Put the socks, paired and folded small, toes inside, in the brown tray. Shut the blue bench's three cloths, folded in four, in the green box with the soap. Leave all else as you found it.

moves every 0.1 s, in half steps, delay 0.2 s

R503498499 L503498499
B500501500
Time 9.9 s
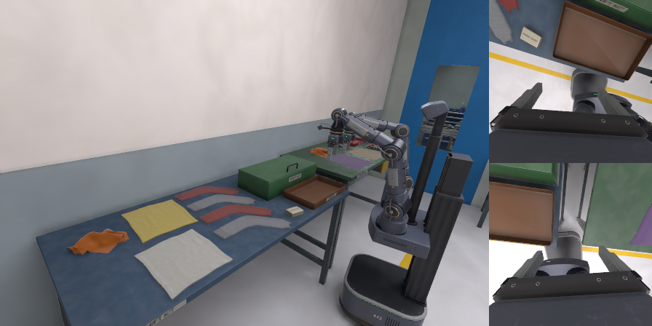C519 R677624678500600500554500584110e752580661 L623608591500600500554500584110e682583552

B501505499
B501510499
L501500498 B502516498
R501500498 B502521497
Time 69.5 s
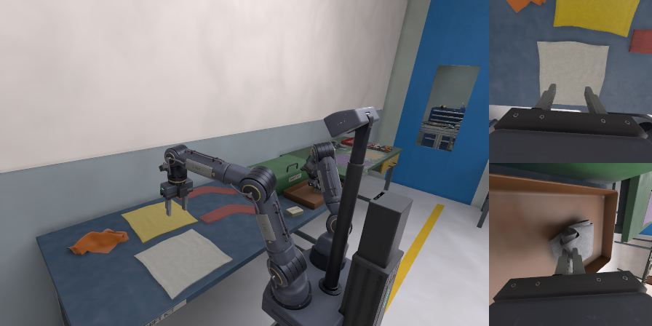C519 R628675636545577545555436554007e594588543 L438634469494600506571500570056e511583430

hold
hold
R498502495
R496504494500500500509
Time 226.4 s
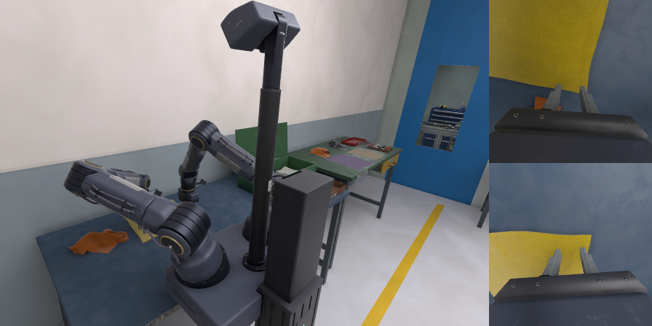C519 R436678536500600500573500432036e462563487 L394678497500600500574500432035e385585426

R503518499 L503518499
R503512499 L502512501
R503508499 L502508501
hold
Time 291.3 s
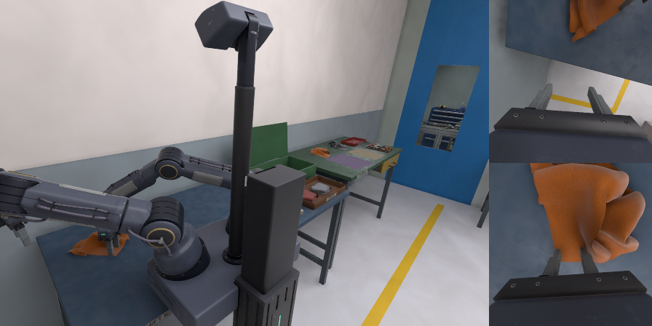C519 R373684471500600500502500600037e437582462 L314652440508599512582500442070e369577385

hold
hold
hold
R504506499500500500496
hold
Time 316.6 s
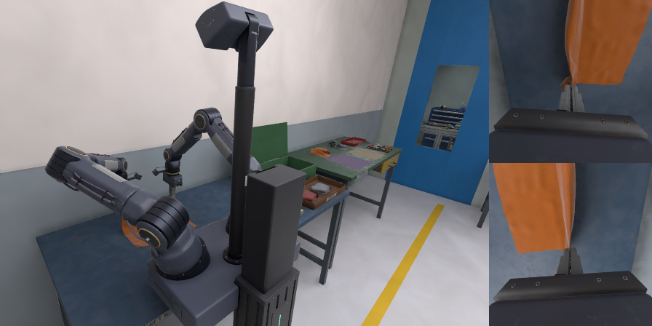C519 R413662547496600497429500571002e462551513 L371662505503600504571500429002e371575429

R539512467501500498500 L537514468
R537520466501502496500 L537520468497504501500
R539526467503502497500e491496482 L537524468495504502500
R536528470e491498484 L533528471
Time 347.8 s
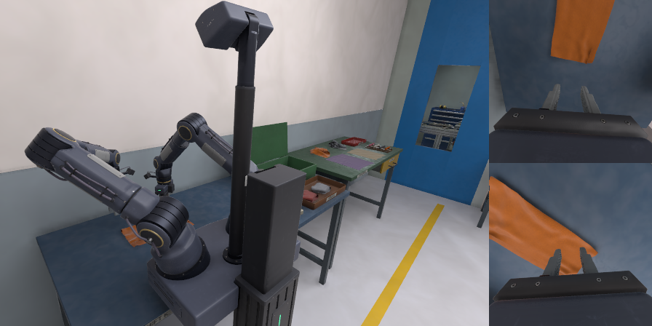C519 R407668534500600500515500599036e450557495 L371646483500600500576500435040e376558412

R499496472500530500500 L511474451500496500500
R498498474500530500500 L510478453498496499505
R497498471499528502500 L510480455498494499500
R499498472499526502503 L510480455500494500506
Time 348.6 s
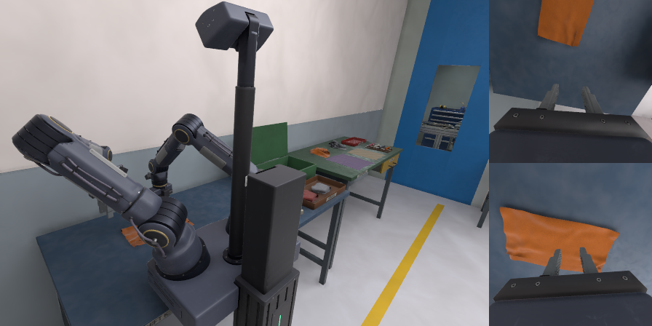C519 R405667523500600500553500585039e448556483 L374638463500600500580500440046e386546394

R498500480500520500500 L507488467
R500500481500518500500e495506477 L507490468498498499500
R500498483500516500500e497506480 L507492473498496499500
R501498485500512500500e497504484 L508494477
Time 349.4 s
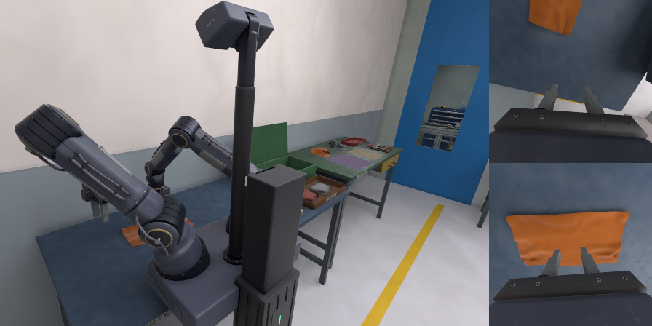C519 R404667516500600500570499571039e447557475 L375635452500600500582500443049e396539386

R501518498500502500503
R501538496500504500500
R501550496500506500500
R501548498500506500500
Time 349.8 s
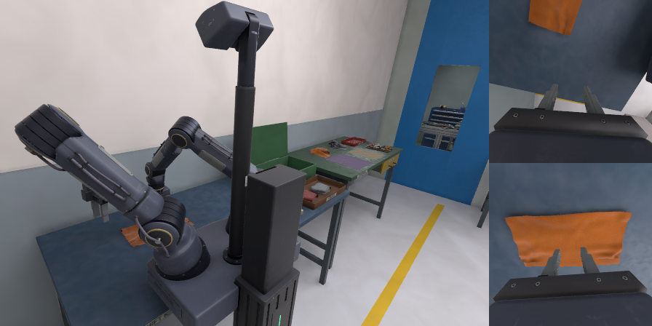C519 R404670516500600500571500570039e447557475 L375635452500600499582500443049e396539386

R503548499500506500500
R503544499500506500500
R501532498
R500520500
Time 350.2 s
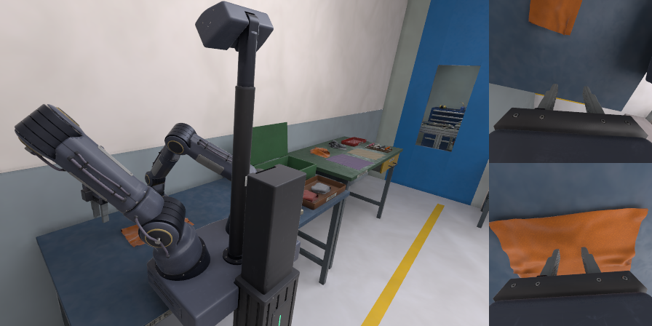C519 R404680515500600500574500567042e443564477 L375635452500600499582500443049e396539386

R503514499e494514498
R504512499e494512498
Re496508499
R504506499500500500495
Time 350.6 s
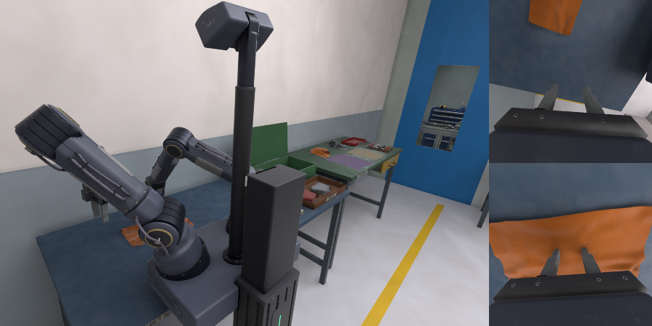C519 R404684515500600500575500566042e441568478 L375635452500600499582500443049e396539386

hold
hold
hold
hold
hold
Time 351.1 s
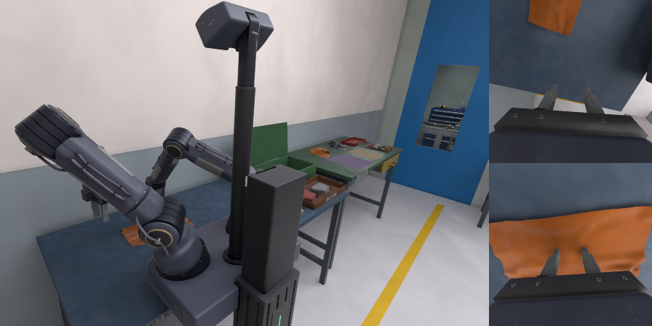C519 R404684515500600500575500566037e441568477 L375635452500600499582500443049e396540386

R504506501500500500496
hold
R504506499500500500495
hold
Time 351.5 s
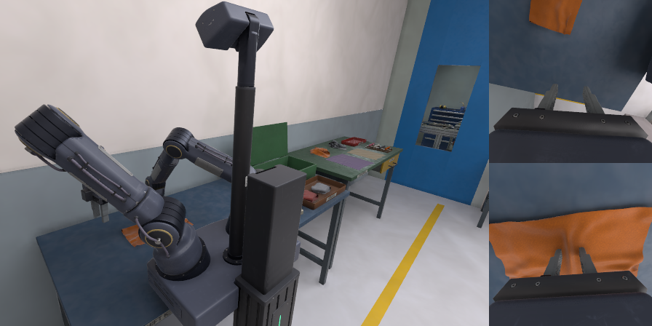C519 R404684515500600500575500566033e441568477 L375635452500600499582500443049e396540386

R504506499500500500495
hold
R504506499500500500496
hold
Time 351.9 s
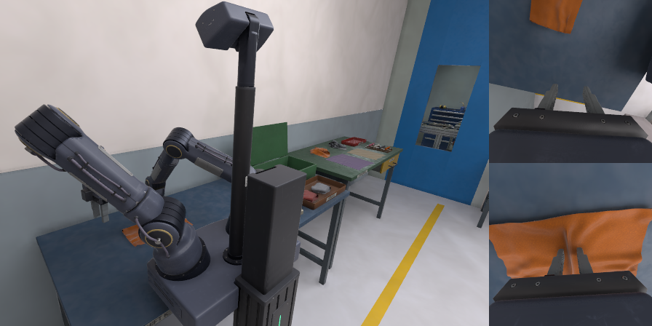C519 R404684515500600500575500566025e441568477 L375635452500600499582500443049e396540386

R504506499500500500495
hold
R504506499500500500495
hold
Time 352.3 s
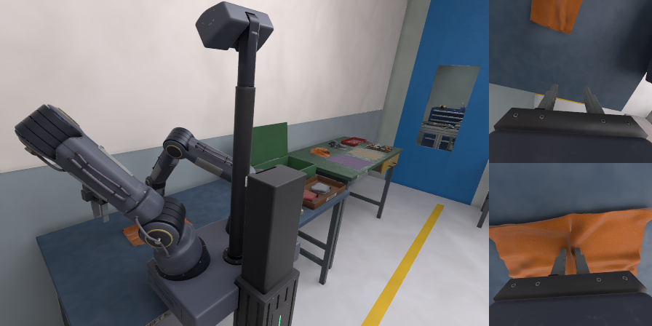C519 R404684515500600500575500566017e441568477 L375635452500600499582500443049e396540386

R504506501500500500497
hold
R504506499500500500497
hold
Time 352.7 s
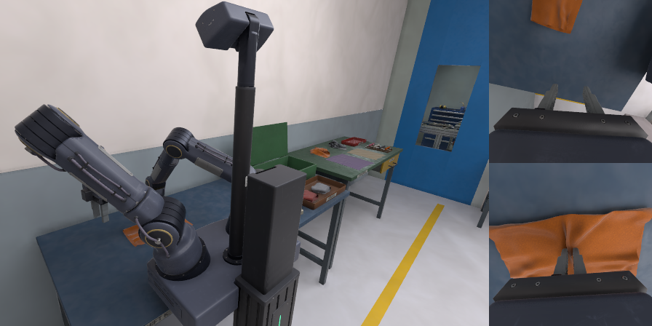C519 R404684515500600500575500566010e441568477 L375635452500600499582500443049e396540386

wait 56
R504500499
R504492499
R504484501500500500495
R504476501
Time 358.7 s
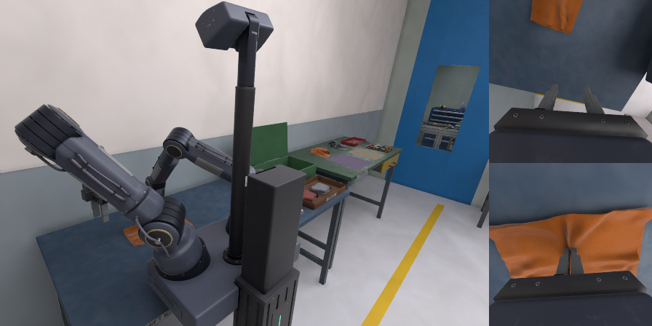C519 R404684515500600500575500566003e441568477 L375635452500600499582500443049e396540386

R502474501
R503472499
R503472499
R503472499
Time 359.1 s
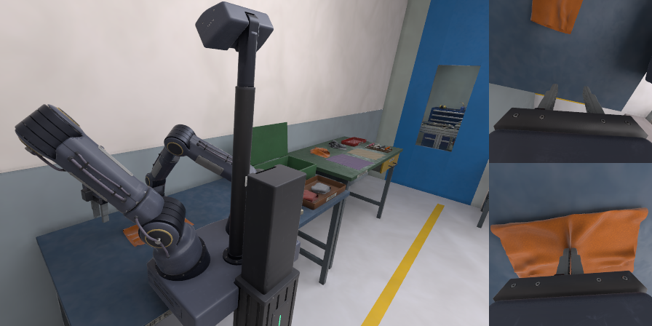C519 R404680515500600500575500566002e443565477 L375635452500600499582500443049e396539386

R502474501
R502478501
R502482501
R502486501
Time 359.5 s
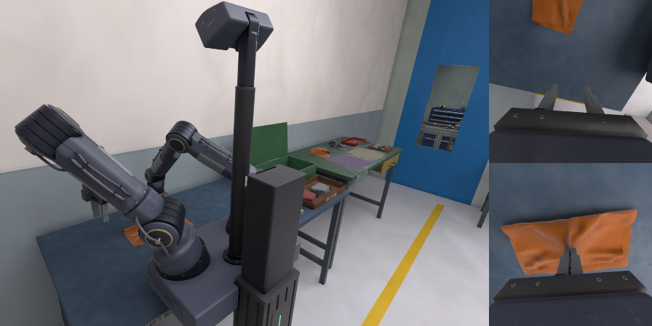C519 R404674515500600500575500566002e445562476 L375635452500600499582500443049e396539386

R502490501
hold
hold
hold
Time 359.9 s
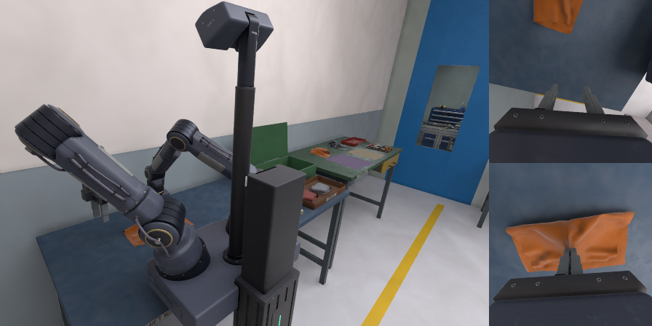C519 R404672515500600500575500566002e446560475 L375635452500600499582500443049e396539386

hold
R503506499
R504514499
R504514499
R502512501500500500513
R502506501
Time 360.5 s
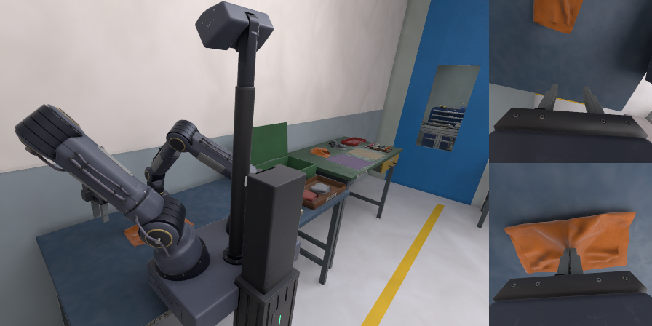C519 R404674515500600500575500566002e445561475 L375635452500600499582500443049e396539386

hold
hold
R502498501500500500515
hold
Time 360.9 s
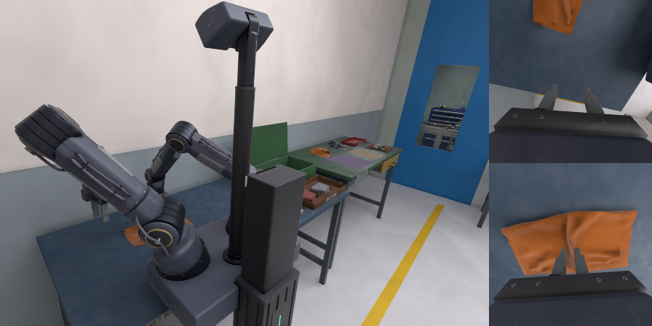C519 R404675515500600500575500566015e445562476 L375635452500600499582500443049e396539386

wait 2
L503498499500500500497
R504490499 L503502503
R504480499 L506506508
R506468500 L509514516
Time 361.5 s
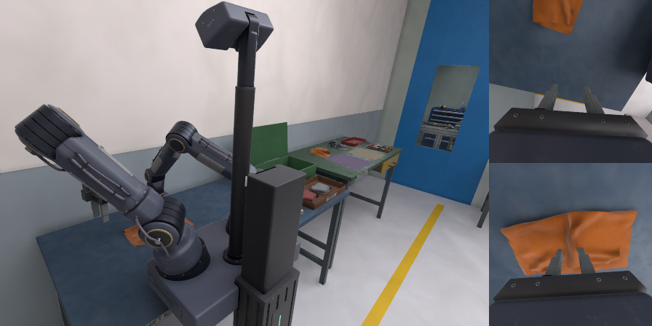C519 R404675515500600500575500566030e444562476 L375635452500600499582499443049e396539386

R506460500e512480489 L512520521502502501493
R507464498e512482489 L513526528
R509472499500500500497e511486493 L517532536500502500497
R512486502500500500497e506492500 L517536542
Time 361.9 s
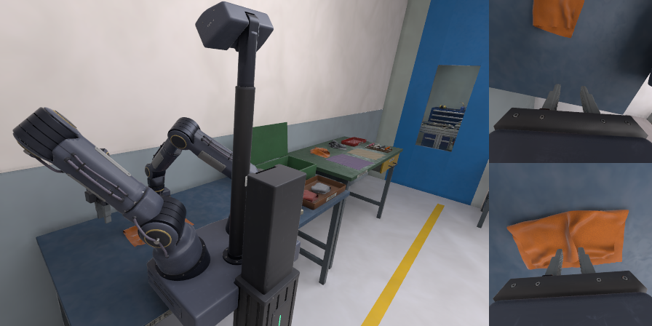C519 R404669515500600500575500566030e447558475 L376638455500600500581500442039e393541388

R515496505e503494503 L518540545499502502496
R521504507e502496507 L521544548501504503500
R524506510500500500496e503496510 L523548550502504501497
R530508512e502496513 L522550552500504500500
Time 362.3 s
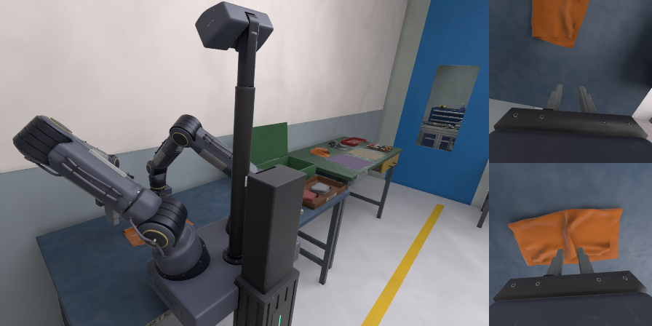C519 R406666516500600500575500566027e449556474 L379645463500600499581499441032e385547396

R531508515e503496516 L521548554500504500496e464546560
R535510516e502496518 L524548553e471546560
R534512518500500500496e502498520 L522548552502502501496
R534512518e502498520 L521544550
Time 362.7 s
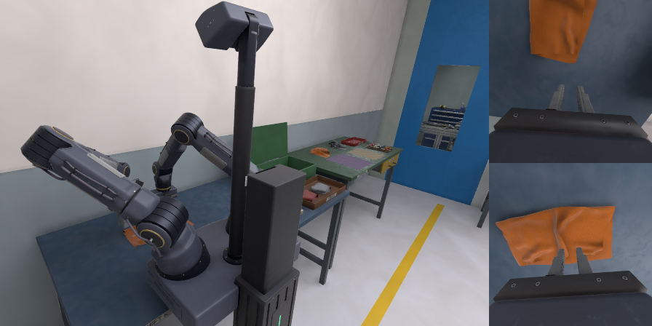C519 R412668519500600500575500566023e449554476 L384657475500600500579500438025e377556408

R534512518e502498520 L520542547500504500497
R535512516e503498522 L520540545
R531512515500500500495e502500520 L518538540500504500496
R525510513 L516532533
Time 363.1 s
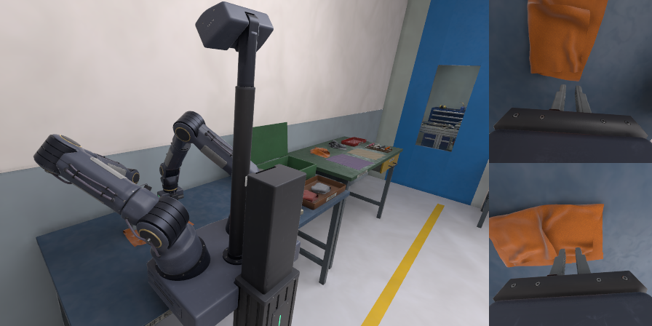C519 R419671522500600500575500566019e450553480 L388667486500600500577499437018e373564420

R520508509 L512524527
R513504505 L509514516
R506502502
hold
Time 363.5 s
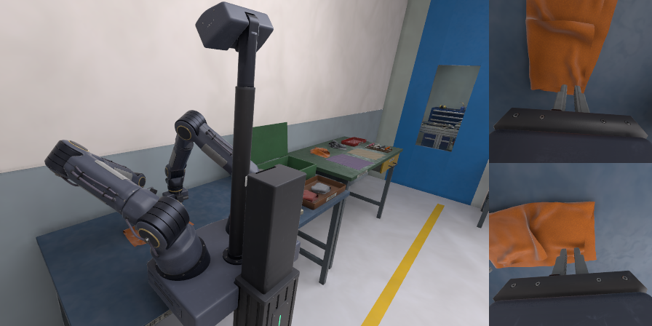C519 R424673525500600500575500567014e451553484 L391673492501600499577499436014e373571429

hold
R502510501 L504508501
R504520501 L503520503
R504526501 L505526504
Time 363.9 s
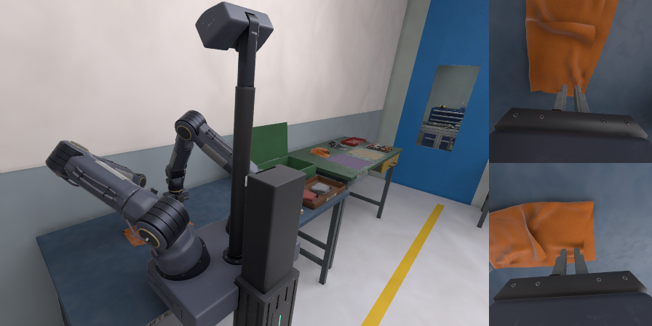C519 R424673525500600500575500566014e451553484 L391674492500600500577500436014e373571430

R503526499 L506526502
R503528499 L506526502
R502526501 L504526501
R504526501 L506526502
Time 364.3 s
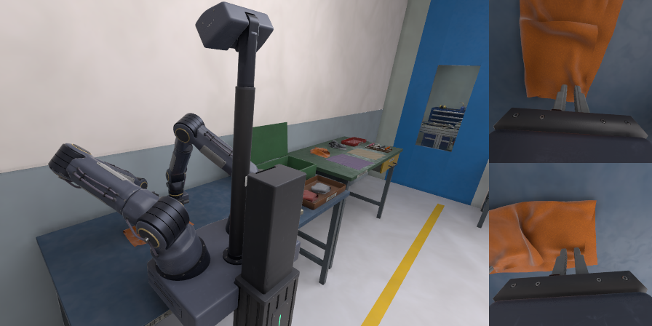C519 R424679525500600500575500566014e449556486 L392679493500600500577499436014e372574432

R502524501 L504524501
R503516499 L504516501
R502504501
R506502502 L497504497
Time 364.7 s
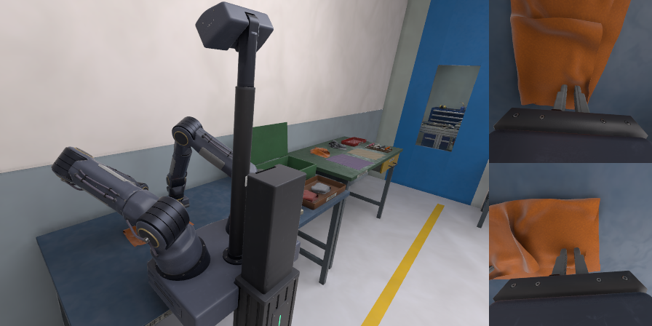C519 R424684525500600500575500566014e447560488 L392684493500600500577499436014e372577435

R507502505 L492504493
R508502507 L487504489
R508502507 L486504487e491508484
R508502507 L486504485
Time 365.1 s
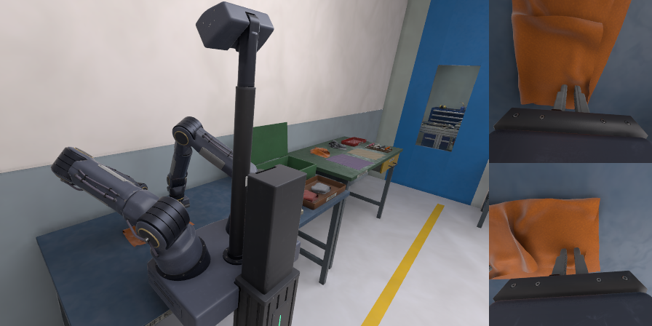C519 R424684526500600500575500566014e447560489 L391684493500600500577500436014e372577435

R510502508 L486504485
R510502508 L484504484499500502500
R510502508 L486504487
R510502508 L486504487
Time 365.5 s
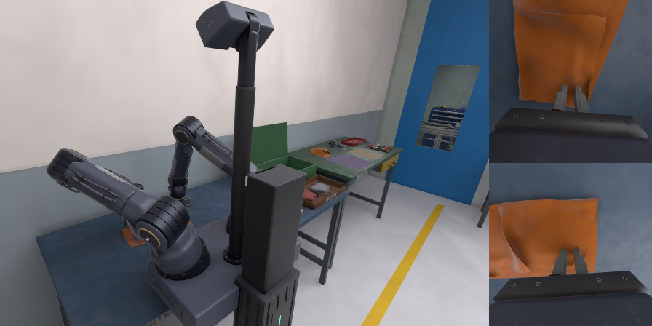C519 R425684527500600500575500567014e447559491 L388684491500600500577500436014e371578432

R508502507 L486504487
R507502505 L489504488
R505500504500500500503 L494502492
R504492506 L498486493
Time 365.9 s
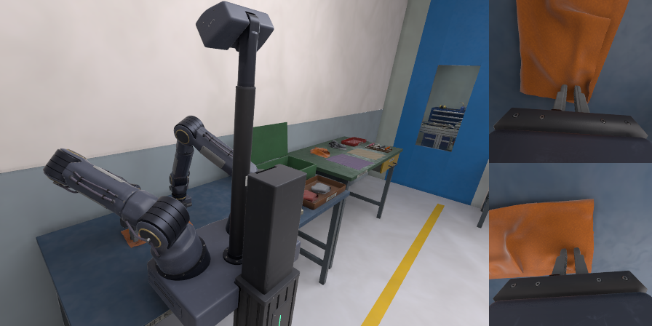C519 R426684528500600500575500567014e447559492 L386684489500600500577500436014e370577429

R503482510500500500504 L499470491
R501474509e505490491 L501456492
R501474509500500500505 L500454489500500500504
R501480509 L495452477
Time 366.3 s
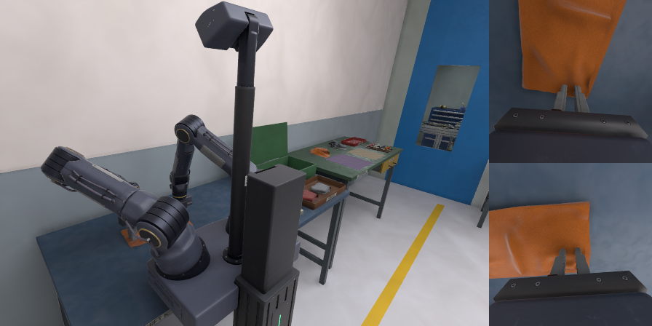C519 R427682530500600500575500566018e448558492 L385681488500600500577500436014e370575428

R501486515500500500504 L488450462500498500508
R501490515500498500500 L485448452500496500500e507464443
R501490515500498500505 L485448452500496500504
R502490513 L484448454500496500500
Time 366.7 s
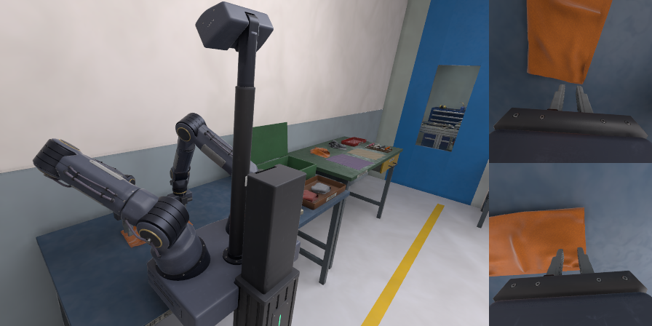C519 R426679532500600500575500567027e449557492 L383671482500600500577500437022e372568421

R501490515500498500504 L484448454498496499504
R501490515 L484448454498496499500
R499492515 L486448455500496500505
R501494509 L492450457
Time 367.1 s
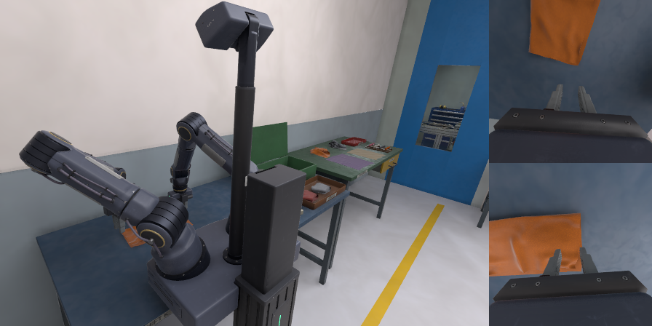C519 R426677535500600500574500568036e450556493 L379661474500600500579500439030e375559408

L495450460500498500505
L499452461
L499452461498498499505e531472460
L499450461500496500500
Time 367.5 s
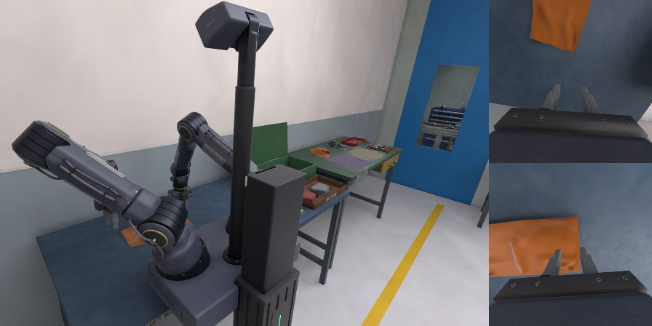C519 R426676537500600500573500568036e450556494 L377651465500600500580500440040e381551398

L499450461500496500505
L499450461
L500456464
L500470477
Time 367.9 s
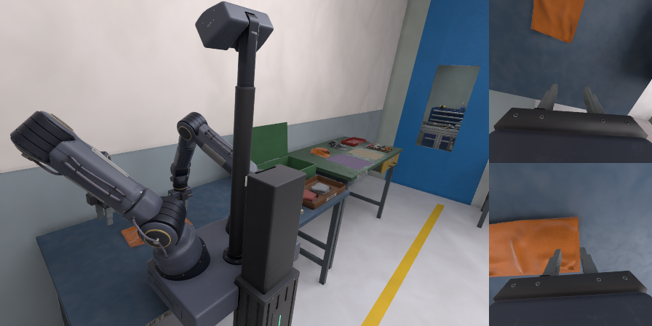C519 R426676537500600500573500568036e450556494 L376640456500600500582500442050e390544389

hold
hold
hold
R503508499499500502503
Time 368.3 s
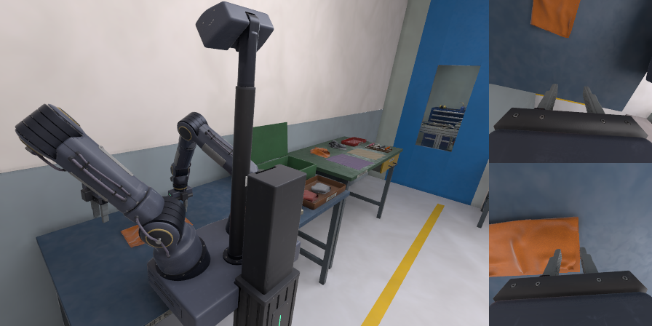C519 R426676537500600500573500568036e450556494 L375635452500600500581500442050e396539386

R501518496499500502504
R501522496
R501522496499502502500
R501522496
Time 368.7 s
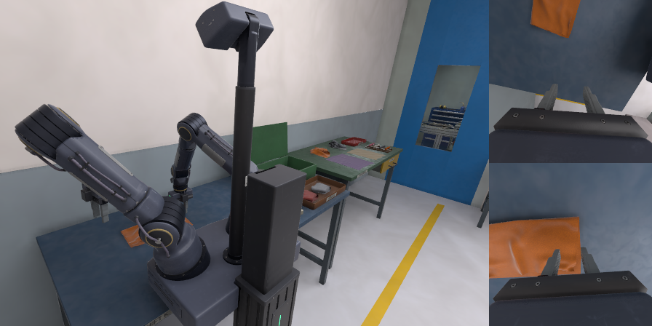C519 R426678536500600499574501568040e450557495 L375635452500600500582500442050e396539386

R501520496499502502500
R501516498
R503512499499500502503
R502510501
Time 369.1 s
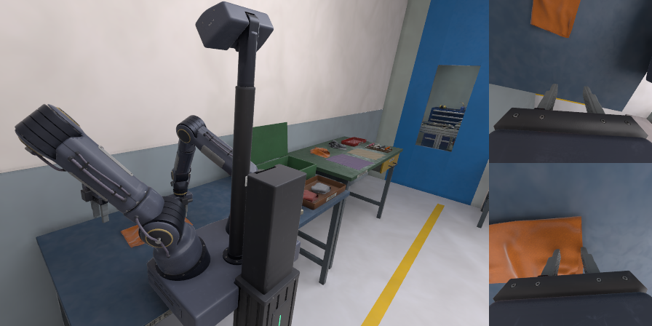C519 R425683536499600499574502567040e449560497 L375635452500600500582500442050e396539386

R502508501
R503506499
R503506499500500500495
hold
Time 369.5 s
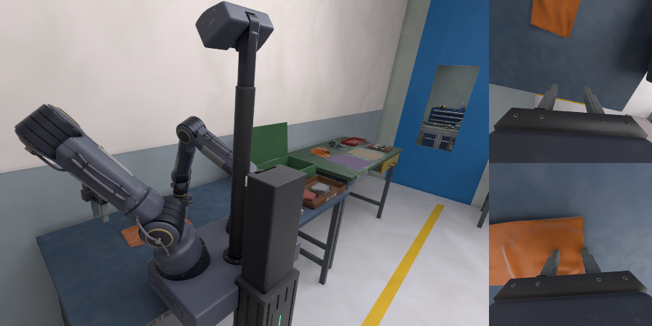C519 R425684536498600499574502567043e448561498 L375635452500600500582500442050e396539386

R501506498498500499490
hold
R499506496499500502496
hold
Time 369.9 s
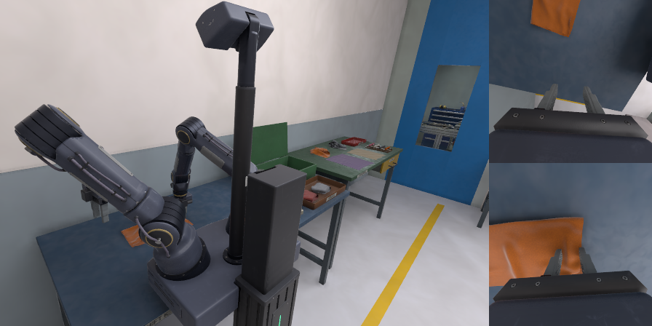C519 R425684536499600499574501567033e448561497 L375635452500600500582500442050e396539386

R500506494497500501496
hold
R499506496497500501495
hold
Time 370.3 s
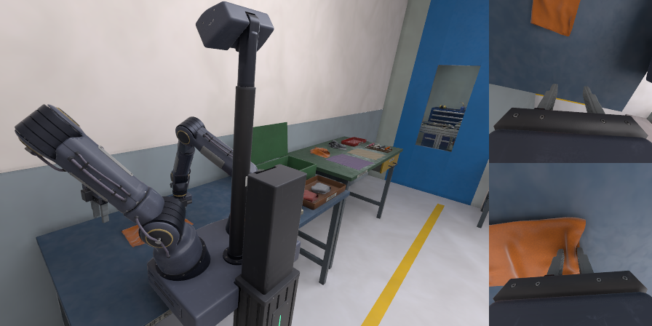C519 R425684535499600499574502567025e448561497 L375635452500600500582500442050e396539386

R499506496499500504496
hold
R501506496497500501496
R500506494497500501500
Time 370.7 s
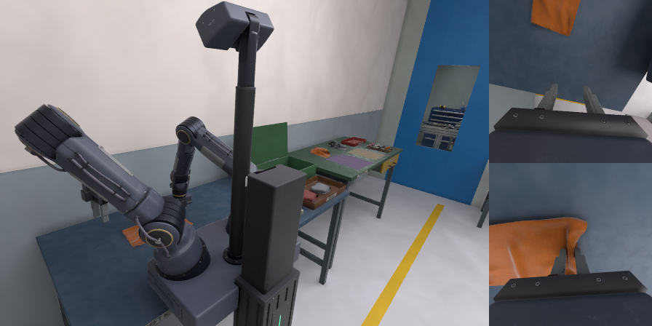C519 R424684535498600499574503567017e448561497 L375635452500600500582500442050e396539386

R500506494497500501496
hold
R499506496497500501497
hold
